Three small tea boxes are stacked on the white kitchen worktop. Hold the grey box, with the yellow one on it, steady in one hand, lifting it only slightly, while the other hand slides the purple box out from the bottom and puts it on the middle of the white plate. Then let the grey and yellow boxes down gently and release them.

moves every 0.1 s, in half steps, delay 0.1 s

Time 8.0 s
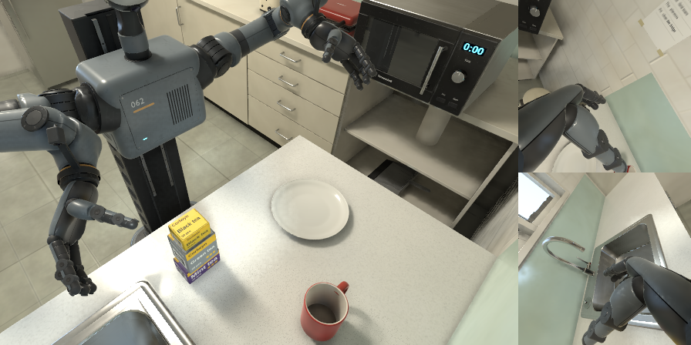C546 R441617314581519445442539428096t517487622i529606624m506607625r482607621e331601362 L551592418503519402409460490096t517513622i529394624m506393625r482393621e514617538

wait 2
Lr501511502
Lr504542495
Lr505563468
Lr504551450
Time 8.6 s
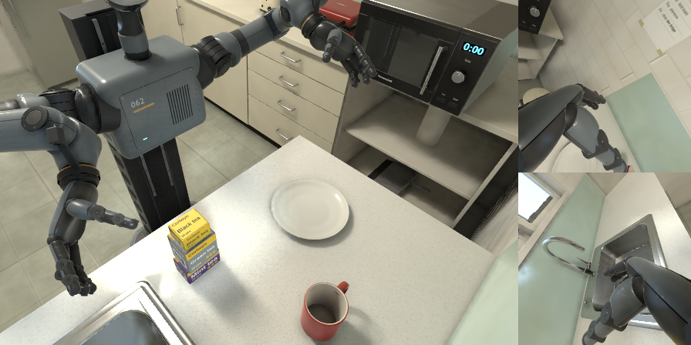C546 R441617314581519445442539428096t517487622i529606624m506607625r482607621e331601362 L551592418503519402409460490096t517513622i529394624m506393625r485423620e514617538

Lr501524457
R500500500
Lr500501493
Lr500499495
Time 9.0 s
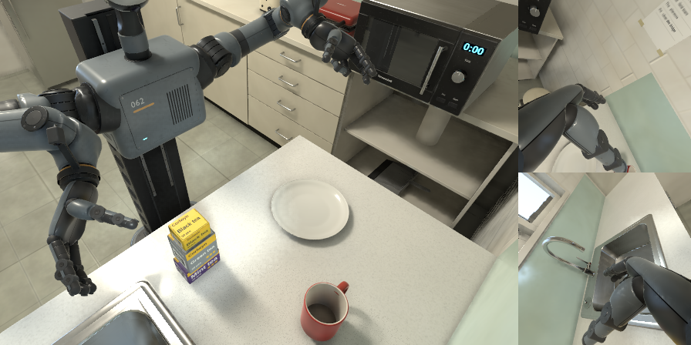C546 R441617314581519445442539428096t517487622i529606624m506607625r482607621e331601362 L551592418503519402409460490096t517513622i529394624m506393625r487461571e514617538

Le505510497
Le510516491
Le516526488
Re498502500 Le519530483
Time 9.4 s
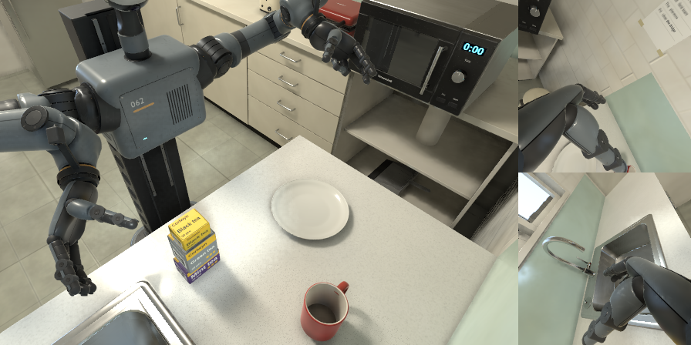C546 R441617314581519445442539428096t517487622i529606624m506607625r482607621e331601362 L551592418503519402409460490096t517513622i529394623m506393625r487460567e516621536

Le518530481
Le520534479
Rt500501500i500499500m500499500r500499500 Lt500499500i500501500m500501500e519534477
R499506504497492503500t500504501i500496501m500495500r500495500 L495504495t500495501i500504501m500505500
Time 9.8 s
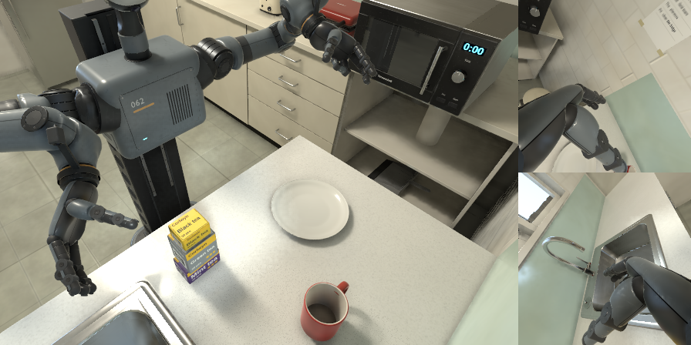C546 R441617314581519445442539428096t517488622i529605624m506607625r482607621e331601362 L551592418503519402409459490096t517513622i529395624m506393625r487460567e520628531

R499516506493482506500i500495501e476530518 L487512489501504498500t500494502i500505501
R498522507494474508500t500503501m500496500r500496500e467546526 L472524480503508495500t500493502i499507501m500505500e501510498
R498522507492470510500t500502501e464554531 L461534468502510493500t500495501m500505500
R500522508490468511500e469554534 L455544459502514493500m500505500
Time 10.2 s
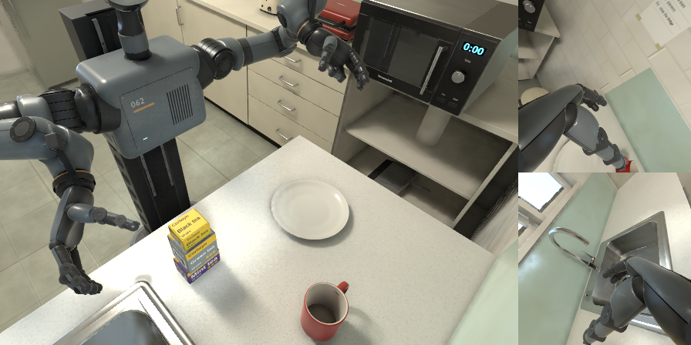C546 R441621316589522459454532417093t517491623i529601625m506602625r483601621e325609367 L545597413498520402407463494087t517505624i528402625m506400625r487460567e521630530

R504520507490468511500e471550534 L452552456504518491500t500497500i500502500m500502500r500500499
R503516505490468511500e477542532 L450554455505522488500t500501500i500499500
R503514503490468511500e482540527 L447552453507524486500t500497500i500501500m500503500
R503514503490468511500e485532524 L447550453507524486500t500500499i500499500m500501500
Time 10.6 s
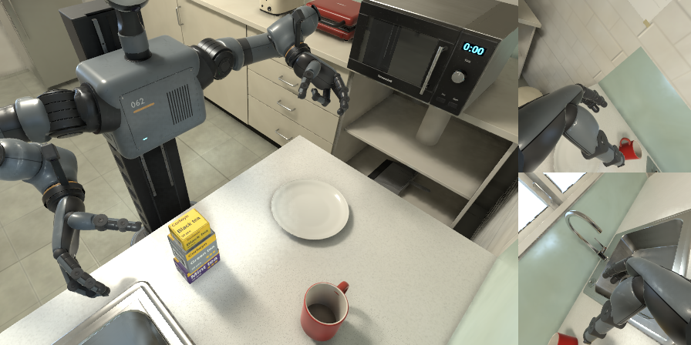C546 R442625318594527480473522406092t517492624i529601625m506602625r483601621e320619374 L534609403485525404405471507084t517504624i528403625m506403625r487460566e521628530

R503516503490468511500e487524522 L450552455507526486500
R503514505490468511500e492518516 L452548456505526486500
R503514505490468511500e495516512 L452548456505526486500t500501500
R505514503492470510500e499516502 L455546458507526486500i500501500e517450477
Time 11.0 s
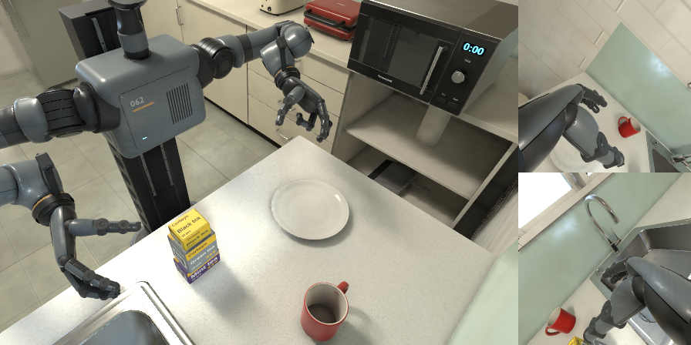C546 R443629320594534501496514401092t517492624i529601625m506602625r483601621e318624377 L522620393470532410405480525084t517503623i528403625m506403625r487460566e524621527

R506512501490470509500e503520495 L455544458507526486500e521452468
R507512502490468511500e506520490 L457546457507526486500e528478462
R507512504490468511500e507516488 L457544457507526486500e537526450
R509514504490468511500e510518483 L454546456507526486500e541560439
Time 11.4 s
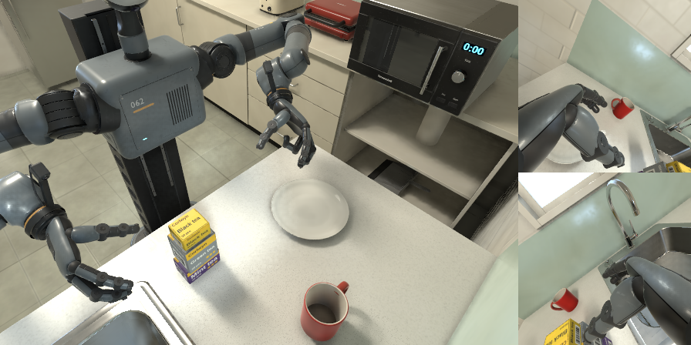C546 R444631321590541517515508402092t517492624i529601625m506602625r483601621e319626376 L513630385459539418409488540084t517504623i528404625m506403625r487460566e528615522

R509514504490468509500e514522480 L450548455507526486500
R510512506490468509500e515524478 L449550451507526486500
R508512506490470509500 L446552449507526486500
R510514506490470511500 L445552452505522486500
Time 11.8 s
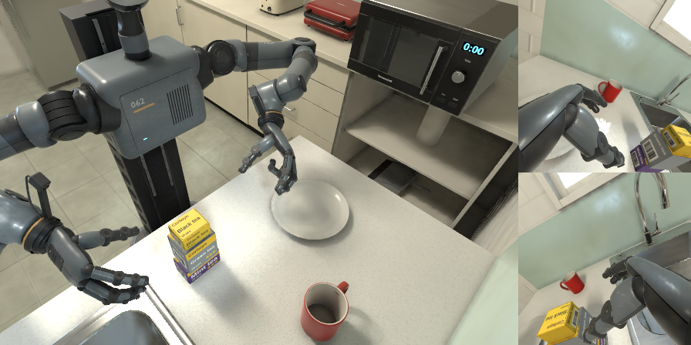C546 R446635323579549536540502409092t517492624i529601625m506602625r483601621e323632370 L500643373447549431419495559084t517504623i528404625m506403625r487460566e537632503

R512514507490470511500 L445550454505520488500
R512514507490470511500 L452546456504518491500
R512516507490470511500 L455544459502514491500
R513518509490472509500 L466534469502510493500
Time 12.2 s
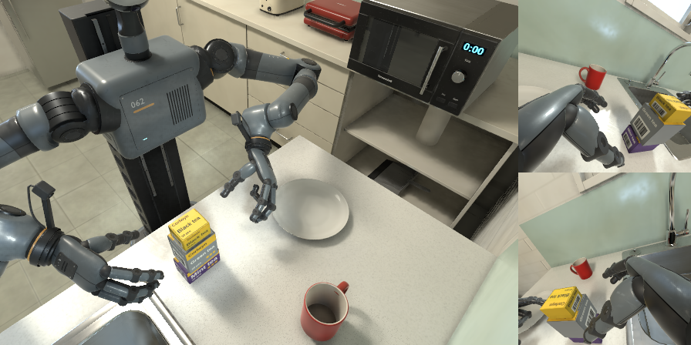C546 R448638325566558548558501419092t517492624i529601625m506602625r483601621e326633365 L489652365442555440427499569084t517504623i528404625m506403625r487460566e538639491

R515518511492476508500 L477522481
R510510508495484505500 L488510493502502500500
hold
L500500500
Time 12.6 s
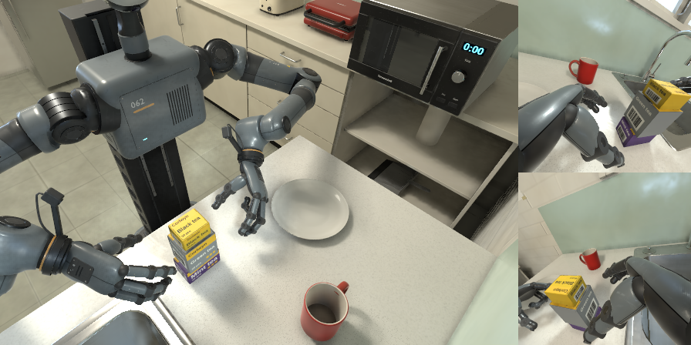C546 R450641327555563554570500429092t517492624i529601625m506602625r483601621e331632360 L485657361441557443430500572084t517504623i528404625m506403625r487460566e538644484

hold
R500502500t500499500i500498500m500499500r500499500
R507506504t500503500i500496500m500496500r500496500 L500498500
R515510511t500504500m500496500e503488495
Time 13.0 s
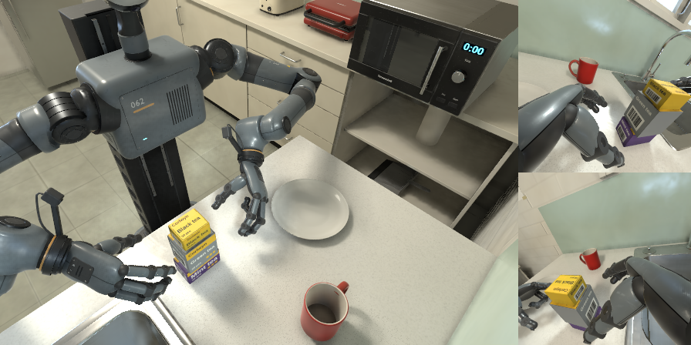C546 R450642327556563554570500428090t517493624i528598625m506600625r483600621e331632359 L485657361441557443430500571084t517504623i528404625m506403625r487460566e538644484

R527516516t500505501i500497500m500498500
R539526524t499500500i500500501
R540526527t499500500i500501500m500499500
R533522527500502500500
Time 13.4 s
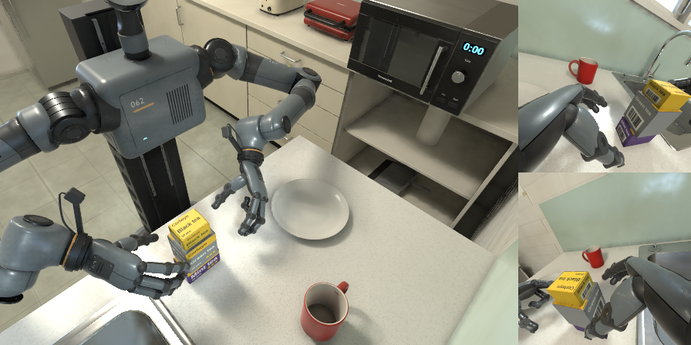C546 R458646332555563554570500429085t517496624i528597625m506598625r483597621e333629357 L485657361441557443430500571084t517504623i528404625m506403625r487460566e538643484

R529518526
R527516526
R522514523
R519512518
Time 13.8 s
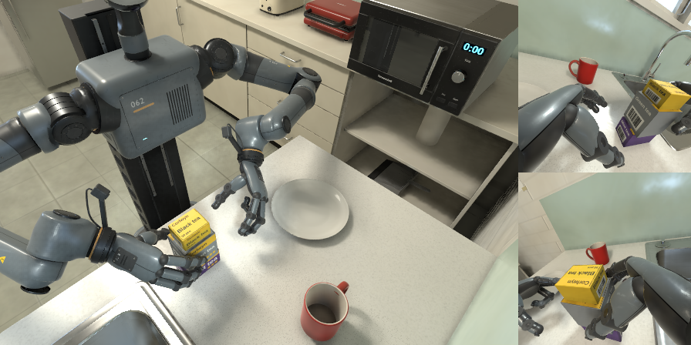C546 R464650337556563554570500428085t516496624i528597625m506597625r483597621e335627354 L485657361441557443430500571084t517504623i528404625m506403625r487460566e538643484

R511506510
R503502503
R500500502e498492500
hold
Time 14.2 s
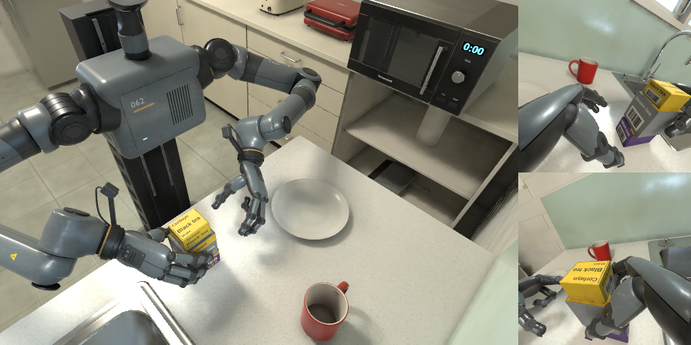C546 R465651339556563554569500428085t516496624i528597625m506597625r483597621e336625353 L485657361441557443430500571084t517504623i528404625m506403625r487460566e538644484

hold
R500500500i500499500m500499500r500499500 Lt500498500m500501500
Rt500505500i499493500m500493500r501494500 Lt500494500i500504500m500505500
Rt500511500i499488500m500488500r501488500
Ri499488500m500488500r501488500 Li500504500m500504500
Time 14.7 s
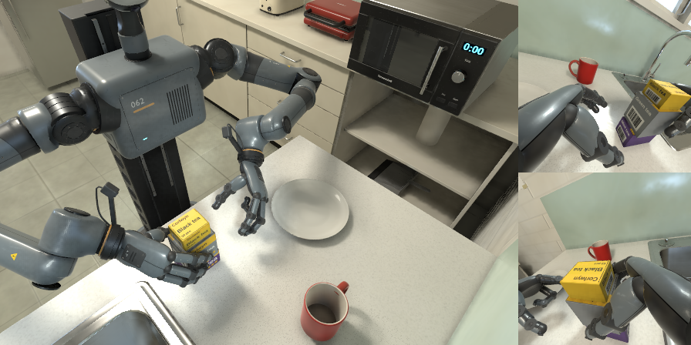C546 R465651339556563554569500428077t516499624i528593625m506593625r483593621e336625353 L485657361441557443430500571077t517500623i528406625m506406625r487460566e538644484

Rt500509500i499488500m500488500r501488500 Lt500497500i500501500
Rt500510500i500495500m500495500r500495500 Lt499500500i500501500
Rt500497500i500501500m500499500r500495500 Li500501500
Rt501503500i500498500r500499500 Lt500501500
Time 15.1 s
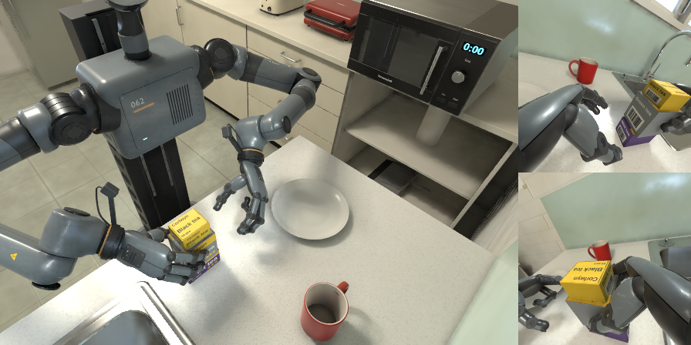C546 R465651339556563554569500428059t516507624i527582625m506582625r484582621e336625353 L485657361441557443430500571072t517497623i528408625m506409625r487460566e538644484

Rt501510500i500494500m500498500
Rt501516499i499491499m500496499r500498500
hold
R500496500t501516499i499490499m500494499r500497499 L496504493
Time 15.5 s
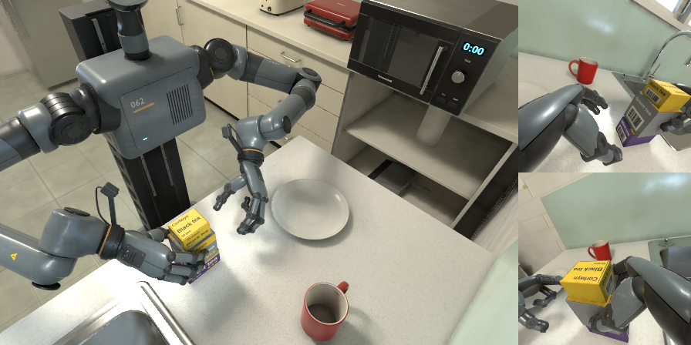C546 R465651339556563554569500428057t517508624i527581625m506582624r484581621e336625353 L485657361441557443430500571072t517498623i528409625m506409625r487460566e538644484

R500492500 L491508480
R500488500r500497500 L481514465
R500488500 L474522453500502498500
R500488500 L470526454
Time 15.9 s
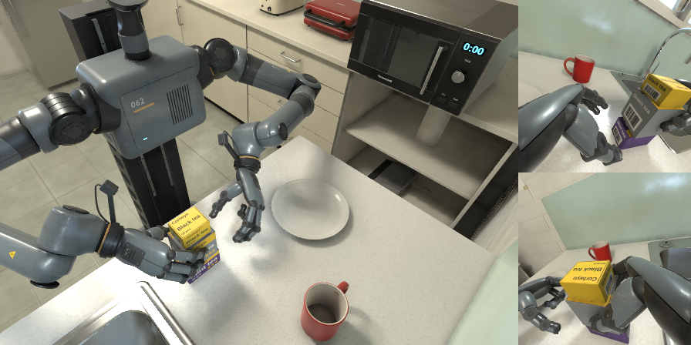C546 R465650339556563554569500428057t517508624i527581625m506581624r484581621e336624353 L482659355441557443430500572072t517498623i528409625m506409625r487460566e537646479

R500488500 L471524464
L473522472
R498496500 L473522476
L476520477
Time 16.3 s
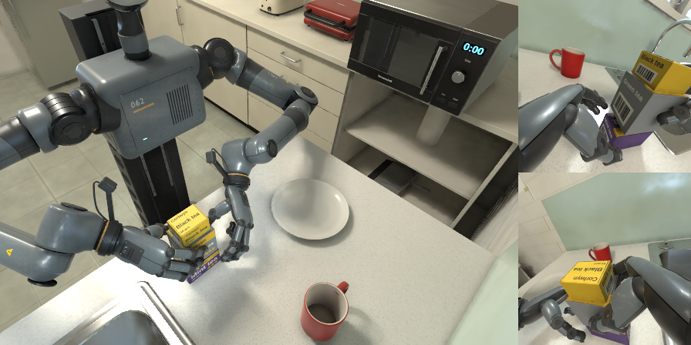C546 R465648339556563554569500428057t517508624i527581625m506581624r484581621e336623353 L475665346441557443431500572072t517498623i528409625m506409625r487460566e533653467

R500500500 L479516482
L489510488
hold
L498500500
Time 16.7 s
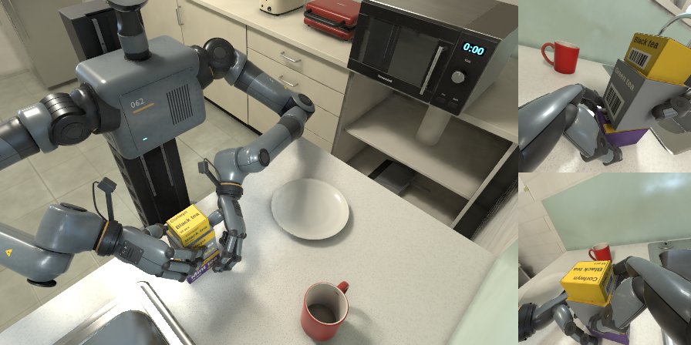C546 R465648339556563554569500428057t517508624i527581625m506581624r484581621e336624353 L472668344441558443431500572072t517498623i528409625m506409625r487460566e531655463

hold
Lt500498500m500501500
Lt500493500i499506500m500507500
Lt500487500i499511500m500512500
Lt500488500i499511500m500512500
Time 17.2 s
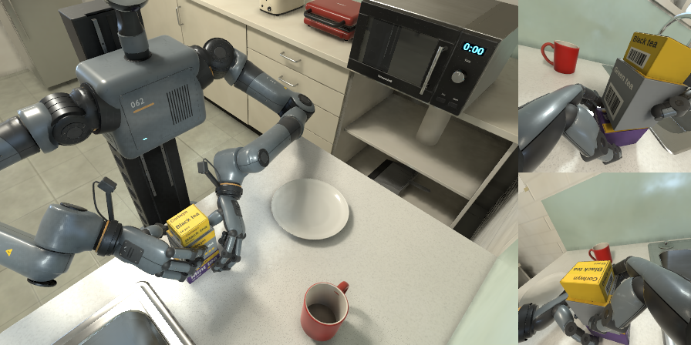C546 R465648339556563554569500428057t517508624i527581625m506581624r484581621e336624353 L472668344441558443431500572065t517494623i527412625m506413625r487460566e531655463

Lt500489500i499511500m500512500
Lt500501500i500504500m500503500
Lt500497499
Lt501489499i500502500m500503499r500500497
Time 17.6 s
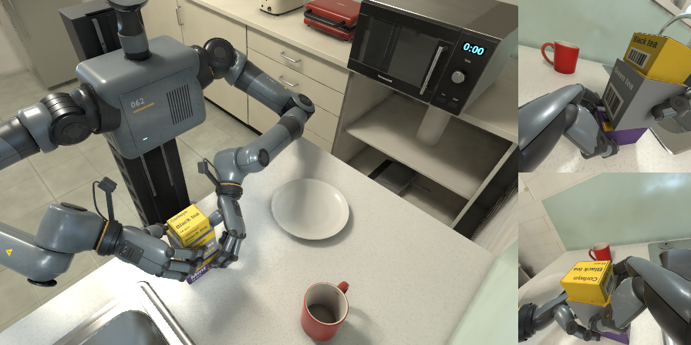C546 R465648339556563554569500428057t517508624i527581625m506581624r484581621e336624353 L472668344441558443431500572048t517487623i526422625m506422625r487460566e531655463

L500500502t501484498i500504499m500506498
L508500508i500505499r500500497
L519498520t501484498i499509499m500510498r500500497
L530498530r500500497
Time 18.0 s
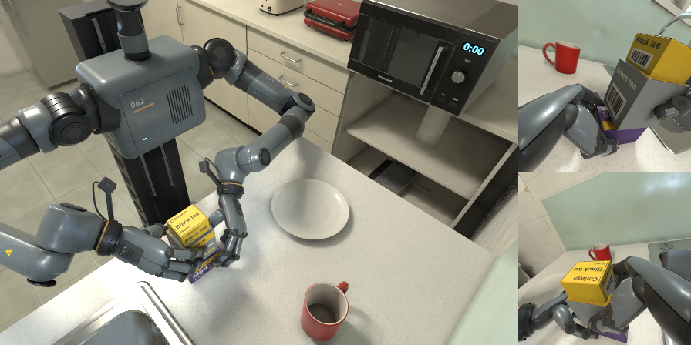C546 R465648339556563554569500428057t517508624i527581625m506581624r484581621e336624353 L473668345441558443431500572045t517483623i526422625m506422624r487460563e531654464

L538498536r500500497
L542496539r500500497
L545496541
L551490541
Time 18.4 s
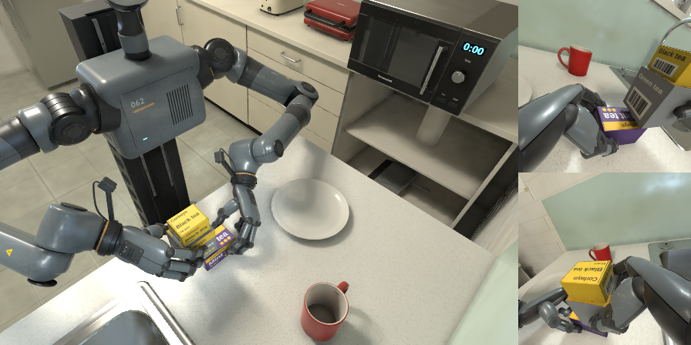C546 R465648339556563554569500428057t517508624i527581625m506581624r484581621e336624353 L483667354441558443431500572045t517484624i526423625m506423625r487460559e536649478

L561482541r500499498
L568478541
L572476540500498502500
L572474540500494502500r500498499
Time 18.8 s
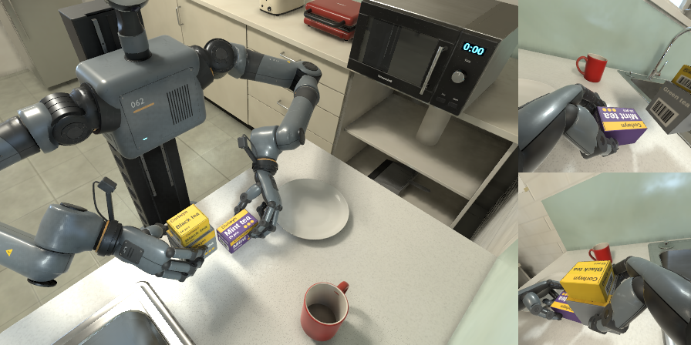C546 R465648339556563554569500428057t517508624i527581625m506581624r484581621e336624353 L498663363441557443430500571045t517484624i526423625m506423625r487459557e538638492

L572474540500492500500
L576478541500492500500
L582484542500492500500
L585492543498490500500
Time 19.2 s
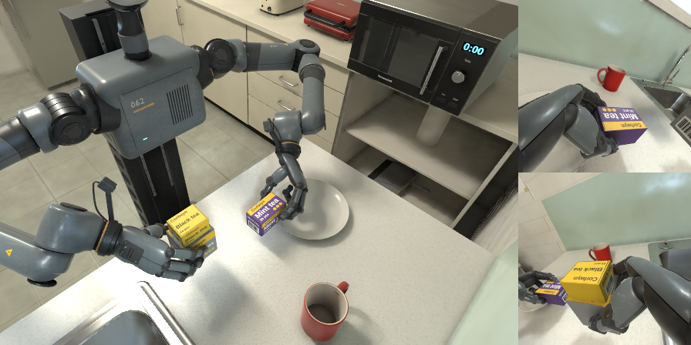C546 R465648339556563554569500428057t517508624i527581625m506581624r484581621e336624353 L515658372445558439426500567045t516484624i526423625m506423625r486457556e537626505

L587500543498490500500
L582510542500492500500
L575516537500494500500
L558518527
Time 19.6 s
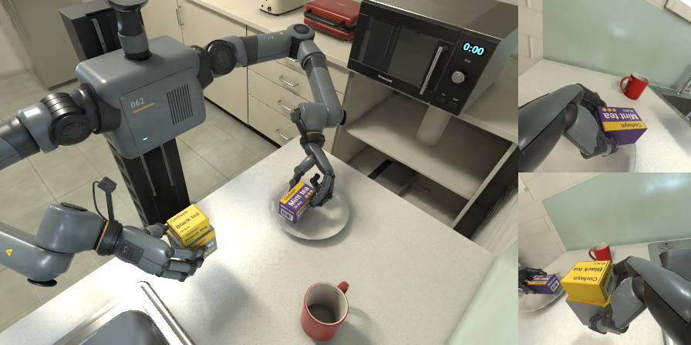C546 R465648339556563554569500428057t517508624i527581625m506581624r484581621e336624353 L532659380449558436422500562044t516484624i526423625m506423625r486457556e533621513

L539518517499498502500
L519512510
L505504505
hold
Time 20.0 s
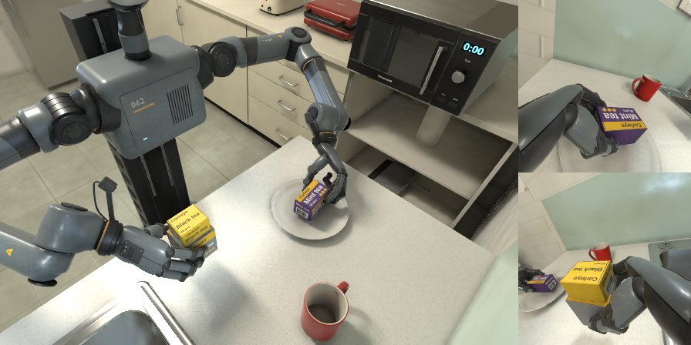C546 R465648339556563554569500428057t517508624i527581625m506581624r484581621e336624353 L539662384450557435421500561044t516484624i526423625m506423625r486457556e531625517

hold
hold
L500502500
L500506500
L498510500
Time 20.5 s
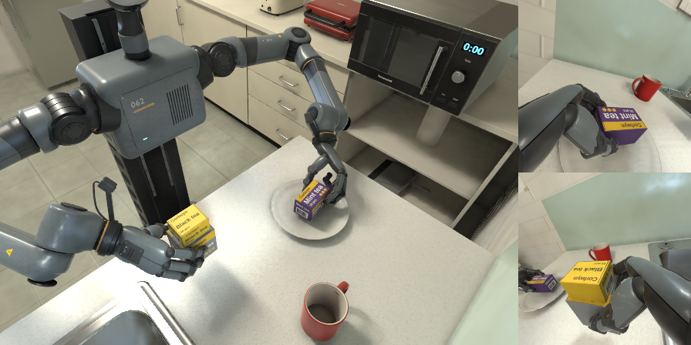C546 R465648339556563554569500428057t517508624i527581625m506581624r484581621e336624353 L539663384450557435421500561044t516484624i526423625m506423625r486457556e531626517

L498510500
L500510500
L500510500
L500510502
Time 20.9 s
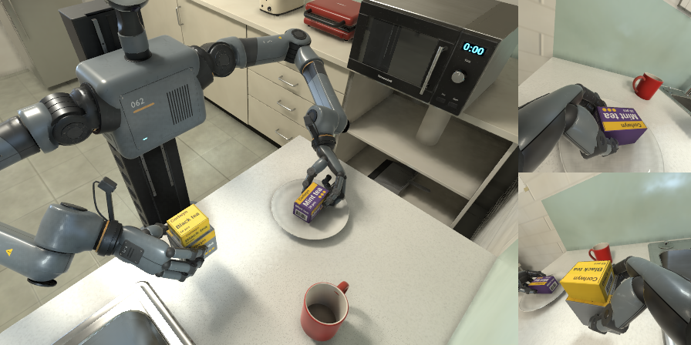C546 R465648339556563554569500428057t517508624i527581625m506581624r484581621e336624353 L539665384450557435421500561044t516484624i526423625m506423625r486457556e531627516

L500508502
L500498500
L500498500
hold
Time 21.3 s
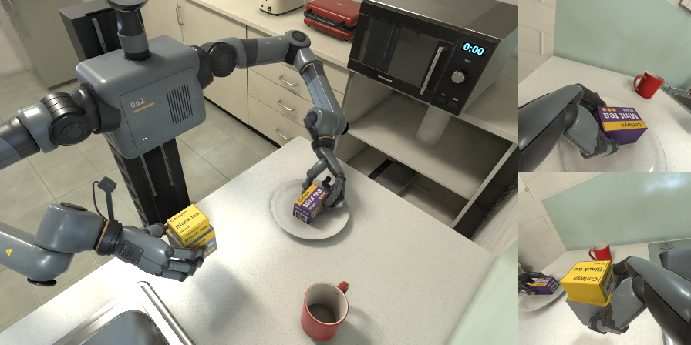C546 R465648339556563554569500428057t517508624i527581625m506581624r484581621e336624353 L539666384450557435421500561044t517484624i526423625m506423625r486457556e531628517

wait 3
Lt502484497i500507498m500508498
Lt501492499i500503499m500504499
Lt500501500i500500501m500500501
Li500499500m500499500
Lt500501500i500499500m500498500
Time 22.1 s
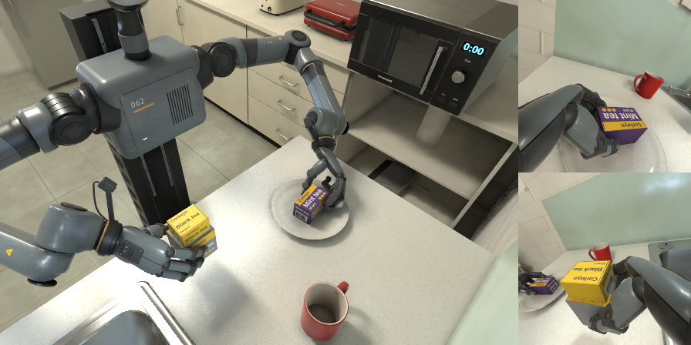C546 R465648339556563554569500428057t517508624i527581625m506581624r484581621e336624353 L539666384450557435421500561048t516486624i526422625m506422625r486457556e531628517

Lt500501500i500498500
Lt500503500i500496500m500497500
Lt500509500i501491500m500492500r500502504
Lt500513500i501487500m500487500r500501505
Lr500500506
